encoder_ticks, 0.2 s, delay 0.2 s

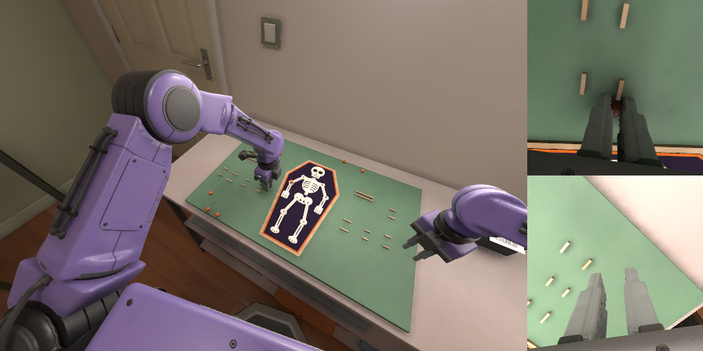R joints 152 67 22 127 -54 -84 -60, 400 -305 899, 0 0 -100, -78 -63 0, 22. L joints 126 -2 16 87 -5 -49 -66, 545 132 824, 0 0 -100, 97 -25 0, 12. Torso joints 699. Base. Head 16 50. Camera 123 21 1410, 61 18 -77, 28 -96 0
3772,2809,2294,3488,1438,1087,1365,22,3484,2025,2234,3034,1988,1492,1293,12,699,0,0,2048,2235,2620

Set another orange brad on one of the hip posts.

3772,2810,2294,3487,1438,1087,1364,22,3532,2026,2277,3041,1988,1432,1263,0,699,0,0,2048,2235,2620
